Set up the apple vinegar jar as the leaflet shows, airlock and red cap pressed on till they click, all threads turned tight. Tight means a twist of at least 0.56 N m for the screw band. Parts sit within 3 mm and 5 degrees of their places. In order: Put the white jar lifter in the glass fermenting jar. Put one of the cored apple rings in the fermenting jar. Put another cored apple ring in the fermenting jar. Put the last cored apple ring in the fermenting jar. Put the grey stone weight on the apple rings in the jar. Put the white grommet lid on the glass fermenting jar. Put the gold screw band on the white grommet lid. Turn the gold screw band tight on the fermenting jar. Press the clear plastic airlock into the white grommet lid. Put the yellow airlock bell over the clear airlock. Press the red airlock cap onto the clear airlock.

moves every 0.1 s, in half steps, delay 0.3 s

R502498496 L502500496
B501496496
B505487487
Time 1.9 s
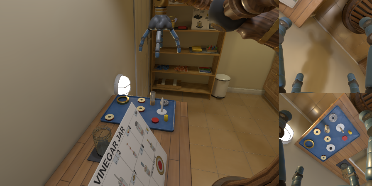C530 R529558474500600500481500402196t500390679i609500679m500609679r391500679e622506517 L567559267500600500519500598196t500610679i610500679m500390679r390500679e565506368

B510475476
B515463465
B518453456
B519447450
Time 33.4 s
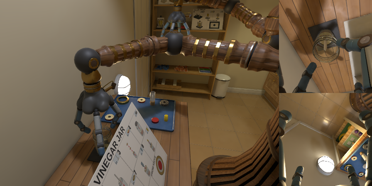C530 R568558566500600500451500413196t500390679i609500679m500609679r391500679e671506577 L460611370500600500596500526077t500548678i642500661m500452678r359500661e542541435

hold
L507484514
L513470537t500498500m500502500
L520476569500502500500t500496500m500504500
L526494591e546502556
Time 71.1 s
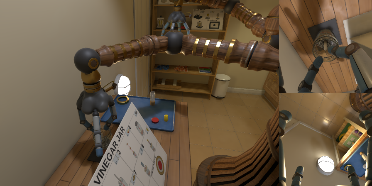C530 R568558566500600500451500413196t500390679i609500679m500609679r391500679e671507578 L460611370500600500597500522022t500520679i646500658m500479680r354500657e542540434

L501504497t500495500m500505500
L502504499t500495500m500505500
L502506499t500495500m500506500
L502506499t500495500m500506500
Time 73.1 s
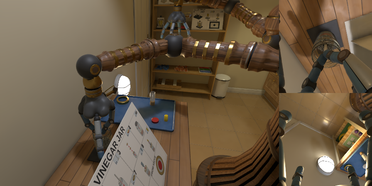C530 R569558566500600500451500413196t500390679i609500679m500609679r391500679e671507578 L460616371500600500597500522000t500506678i629500670m500494678r371500670e542544435

L501502504i496500502r502500501
L499502506
L500502507
L501502504
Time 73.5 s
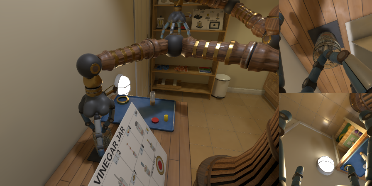C530 R569558566500600500451500413196t500390679i609500679m500609679r391500679e671507578 L460616372500600500597500522000t500506679i623500673m499494679r378500674e542544435

L501502502
Li501500500m501507496r499500500
Li502500499r498500499
Lt500495497i503500498r497500498
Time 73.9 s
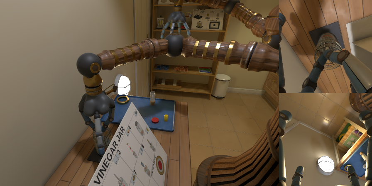C530 R569558566500600500451500413196t500390679i609500679m500609679r391500679e671507578 L459616374500600500597500522000t500506679i621500674m499494679r379500674e543544436

Li503500498r497500498
L502500499
Li501500500m501509495r499500500
Lt500496498i502500499m501506497r498500499
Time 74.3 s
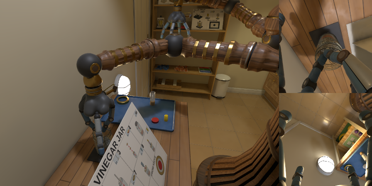C530 R569558566500600500451500413196t500390679i609500679m500609679r391500679e671507578 L459616374500600500597500522000t500507679i623500674m499492679r377500674e543544436

Li504500498m501505497r496500498
Lt500497498i505500497r495500497
Li505500497m501505497r495500497
Li504500497r496500497
L501494497r498500498
L502480496i501500499r499500499e497486495
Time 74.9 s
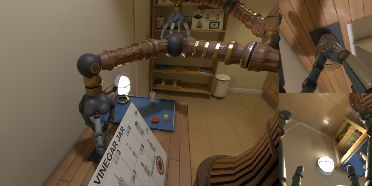C530 R568558566500600500451500413196t500390679i609500679m500609679r391500679e671507578 L459616374500600500597500522000t500508679i628500671m499492679r372500671e543544436

L503470491t500498498i502500499m501503498r498500499
L505470482t500503499i507500496m501498499r493500495
L506480481t500509500i511500492m501491500r488500491
L502490489t500510500i512500491m501489500r488500490
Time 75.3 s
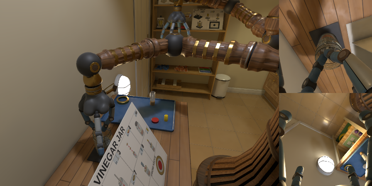C530 R568558566500600500451500413196t500390679i609500679m500609679r391500679e671507578 L459615374500600500597500522000t500508679i632500668m499492679r369500668e543542436

Li506500494m501491501
Lt500503500i505500496m500496501
Li505500496
L507496510t500499500
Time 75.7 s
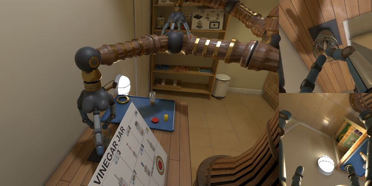C530 R569558566500600500451500413196t500390679i609500679m500609679r391500679e671507578 L460610371500600500597500522009t500515679i640500663m500486678r358500661e542540435

L515492529i503500497
L520494540
L519502538t500499500m500501499e521500527
L514506527
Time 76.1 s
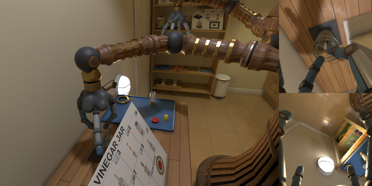C530 R568558566500600500451500413196t500390679i609500679m500609679r391500679e671507578 L460610372500600500597500522017t500518679i645500659m500482679r354500657e543540436

L507502510m500501500
hold
hold
L501500497
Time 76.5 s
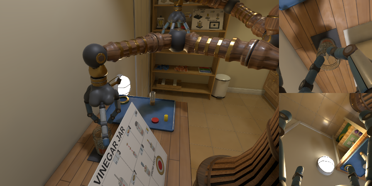C530 R569558566500600500451500413196t500390679i609500679m500609679r391500679e671506578 L464610380500600500597500522014t500517679i646500658m500483679r354500657e548540442

Lt500505502i499500501m500495502r501500502
Lt500527508i490500507m500473507r510500508
Lt500557509i478500515m500440508r523500516
Lt500576501i469500518m500420500r531500519
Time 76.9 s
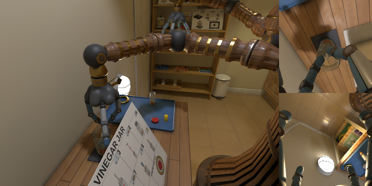C530 R568558566500600500451500413196t500390679i609500679m500609679r391500679e671506578 L464610380500600500597500522014t500517679i646500658m500483679r354500657e548540442

Lt500565493i473500514r527500514
Lt500540491i483500508m500457491
Lt500517494
hold
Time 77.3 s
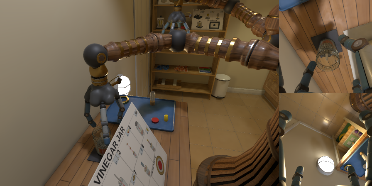C530 R569558566500600500451500413196t500390679i609500679m500609679r391500679e671506578 L464610380500600500597500522117t500570688i627500671m500433688r374500671e548540442

hold
Lm500499499
L503490501t500488500i494500500m500505499r506500500
L505474504t500487500i488500500m500511499r512500500
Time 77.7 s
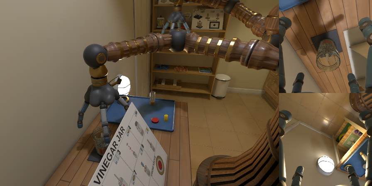C530 R568558566500600500451500413196t500390679i609500679m500609679r391500679e671506578 L464610380500600500597500522196t500610679i610500679m500391680r390500679e548540442

L508468512t500489500i488500500m500511500r512500500
L512472521t500493500i489500500m500511500r512500500
L513482530500498500500t500495500i489500500m500512500r512500500
L515492533t500496500i489500500m500511500r512500500
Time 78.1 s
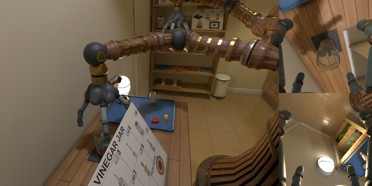C530 R568558566500600500451500413196t500390679i609500679m500609679r391500679e671506578 L464608381500600500597500522184t500600679i604500679m500396679r396500679e548539443

L517502535t500495500i489500500m500511500r512500500e519502521
L517508535t500493500i489500500m500512500r512500500e523502523
L515510533t500492500i488500500m500512500r512500500
L517512532t500492500i488500500m500512500r512500500
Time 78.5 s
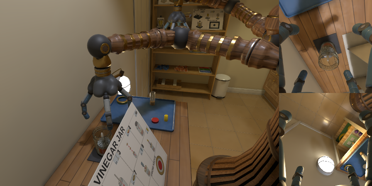C530 R569558566500600500451500413196t500390679i609500679m500609679r391500679e671506578 L467603387500600500597500523162t500593679i589500679m500411679r411500679e552537447

L517514532t500492500i488500500m500512500r512500500
L514516531500498500500t500491500i488500500m500512500r512500500
L514518531t500491500i488500500m500512500r512500500
L516518530t500490500i488500500m500512500r512500500e519508516
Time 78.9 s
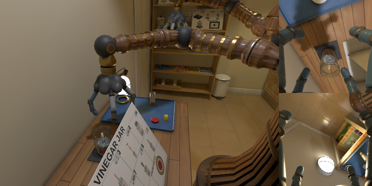C530 R569558566500600500451500413196t500390679i609500679m500609679r391500679e671506578 L470606395500600500597500523140t500584679i576500679m500424679r425500679e558538452

L516518530t500490500i488500500m500512500r512500500
L516518530t500489500i488500500m500512500r512500500
L514520531t500488500i488500500m500512500r512500500
L513520530t500488500i488500500m500512500r512500500
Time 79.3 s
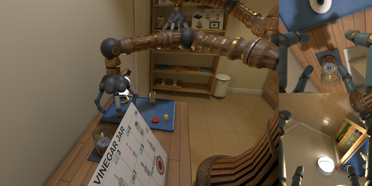C530 R568558566500600500451500413196t500390679i609500679m500609679r391500679e671506578 L474610403500600499597500524115t500573679i562500679m500438679r439500679e563540457

L515520529502498499500t500487500i488500500m500512500r512500500
L515520529t500487500i487500500m500513500r512500500e519510514
L515520529t500487500i487500500m500513500r513500500e519510514
L516520530t500487500i487500500m500513500r512500500e518510512
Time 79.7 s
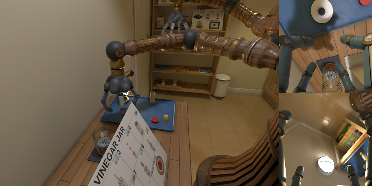C530 R569558566500600500451500413196t500390679i609500679m500609679r391500679e671506578 L477614410500600499597500524087t500558679i548500679m500452679r453500679e568543461

L515522529500498500500t500487500i494500500m500506500r506500500e518512512
L513520530t500487499i495500499m500505499r504500499
L512522528t500497498i495500498m500505498r505500498
L514522527t500497498i490500497m500509497r509500497
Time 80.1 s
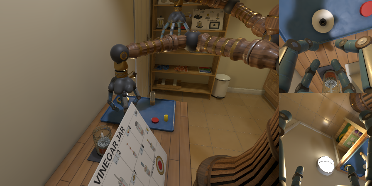C530 R569558566500600500451500413196t500390679i609500679m500609679r391500679e671506578 L480619417500600500597500525056t500542679i533500679m500467679r468500679e573545464

L515522529t500496500i499500500m500501500r501500500
L515522529t500497500i499500499m500501499r501500499
L515522529t500496499i497500498m500503498r503500498
L513522525t500499501i503500501m500498501r497500501
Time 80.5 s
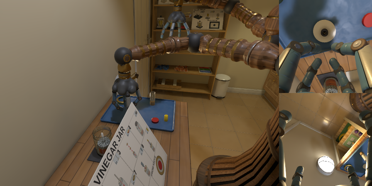C530 R569558566500600500451500413196t500390679i609500679m500609679r391500679e671506577 L483624424500600500597500526040t500533678i526500678m500474678r474500678e578548467

L510516518t500499500i500500501m500500501r500500501e511506505
L506508508t500498499i497500499m500503499r503500499
Lt500500501i501500501m500499501r499500501
Lt500500501i503500501m500497501r497500501
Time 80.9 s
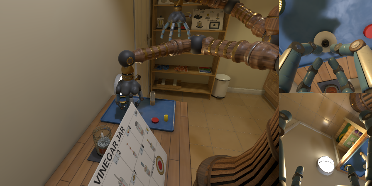C530 R569558566500600500451500413196t500390679i609500679m500609679r391500679e671506577 L486629430500600500597500526032t500528677i524500677m500476677r477500676e582551469

hold
Lr497500501
hold
L499496496
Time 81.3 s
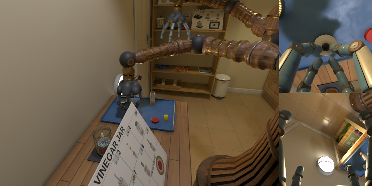C530 R569558566500600500451500413196t500390679i609500679m500609679r391500679e671506578 L486630432500600500597500526033t500528679i525500678m500475678r475500678e583551470

hold
hold
hold
L502514496
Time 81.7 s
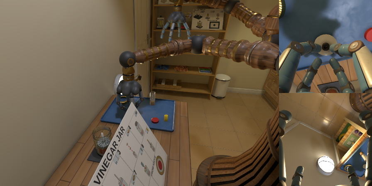C530 R569558566500600500451500413196t500390679i609500679m500609679r391500679e671506578 L486630432500600500597500526036t500528679i527500679m500473679r473500679e583551470

L502530496
L502538496
L501536497
L502532496
L502526496e495512496
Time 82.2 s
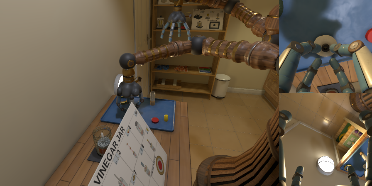C530 R569558566500600500451500413196t500390679i609500679m500609679r391500679e671506578 L486633431500600500597500526036t500528679i527500679m500473679r473500679e583553469

L502514499
hold
L501502497t500496500i496500500m500504500r504500500
hold
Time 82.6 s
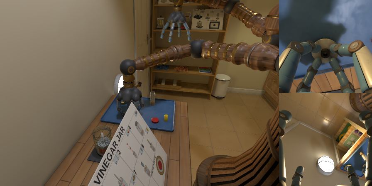C530 R568558566500600500451500413196t500390679i609500679m500609679r391500679e671506578 L486640431500600500597500526036t500528679i527500679m500473679r473500679e583556469

Lt500496500m500504500r505500500
Lt500495500i496500500m500504500r505500500
Li496500500m500504500r505500500
Lt500495500i496500500m500504500r505500500
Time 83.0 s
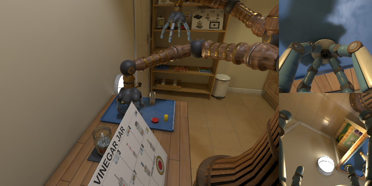C530 R569558566500600500451500413196t500390679i609500679m500609679r391500679e671506578 L486640431500600500597500526030t500525679i525500679m500475679r475500679e583556469

Lt500495500i498500500m500505500r505500500
Lt500501500i501500500m501500500r505500500
Lt500497498i495500497m501504497r504500497
Lt500494496i490500495m500509495r509500495
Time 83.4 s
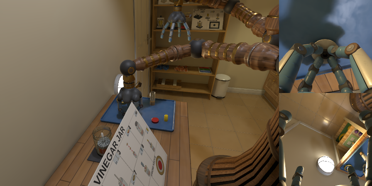C530 R569558566500600500451500413196t500390679i609500679m500609679r391500679e671506578 L486640431500600500597500526022t500520679i521500679m499479679r480500679e583556469

Lt500490495i485500492m499513493r511500493
hold
Lt500492496i487500494m500512494
hold
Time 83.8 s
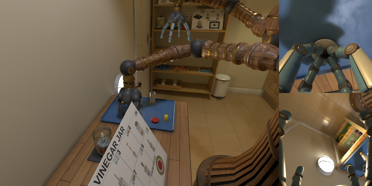C530 R569558566500600500451500413196t500390679i609500679m500609679r391500679e671506578 L486641431500600500597500526019t500519678i520500678m500481678r483500678e583556469

hold
L499474496
L498444489
L490422471e484460494
L481416448e464452483
L474420430
L469430419
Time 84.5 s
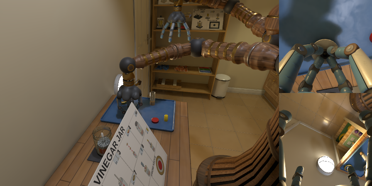C530 R568558566500600500451500413196t500390679i609500679m500609679r391500679e671506578 L486635431500600500597500526018t500519678i520500678m500481678r483500678e582554469

L466438414
L465444410e438470455
L465448407e437468451
L464452406e437478447
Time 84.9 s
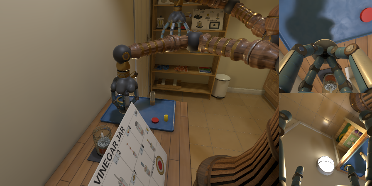C530 R569558566500600500451500413196t500390679i609500679m500609679r391500679e671506577 L480618417500600500597500526018t500519678i520500678m500481678r483500678e573545464

L463460404e435484440
L462466402i487501493m501512494r511499494e438490438
L463472400e435490430
L463482404e440494430
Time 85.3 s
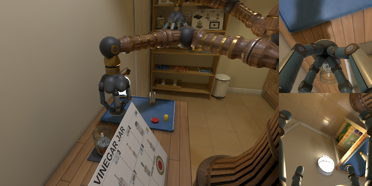C530 R569558566500600500451500413196t500390679i609500679m500609679r391500679e671506578 L472606398500600500597500526018t500519678i520500678m500481678r483500678e560538454

L471498423e453504442
L481512448e472508463
L492512474e484512480
Le497506495
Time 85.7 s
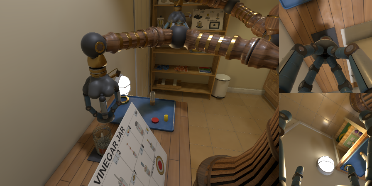C530 R568558566500600500451500413196t500390679i609500679m500609679r391500679e671506578 L463601377501600500597499526018t500519678i520500678m500481678r483500678e546535440

hold
hold
hold
hold
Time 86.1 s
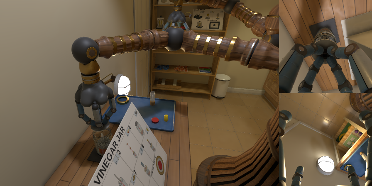C530 R568558565500600500451500413196t500390679i609500679m500609679r391500679e671506578 L460603370500600500597500526018t500519678i520500678m500481678r483500678e542536434

hold
L501500497
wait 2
L502516499
L502534499
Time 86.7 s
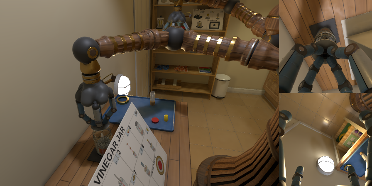C530 R568558566500600500451500413196t500390679i609500679m500609679r391500679e671506578 L460603370500600500597500526018t500519678i520500678m500481678r483500678e542536435

L502540499
L502534499
L502518499
L502504499t501494497i489501495m500509496r508500496
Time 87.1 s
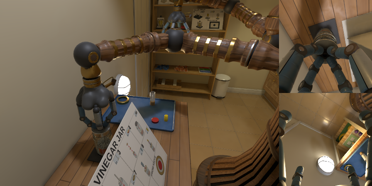C530 R569558566500600500451500413196t500390679i609500679m500609679r391500679e671506578 L460607370500600500597500526018t500519678i520500678m500481678r483500678e542538435

Lt500498499i496500498m500503499r503500499
Lt500501500i501500500m500499500r499500500
Lt500501500i501500500r499500500
Lt500502500i502500500m500498500r498500500
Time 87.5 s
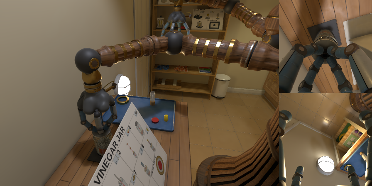C530 R568558566500600500451500413196t500390679i609500679m500609679r391500679e671506578 L460611370500600500597500526019t500519678i520500679m500481678r483500678e542541435

Lt500502500i502500500m500498500r498500500
Lt500506500i506500500m500494500r493500500
Lt500511500i512500500m500489500r487500500
Lt500511500i510500500m500489500r488500500
hold
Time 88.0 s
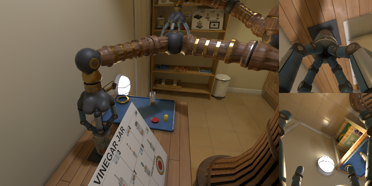C530 R568558566500600500451500413196t500390679i609500679m500609679r391500679e671506578 L460611370500600500597500526024t500522679i523500679m500478679r480500679e542541435

hold
Lr498500500
hold
L501496497
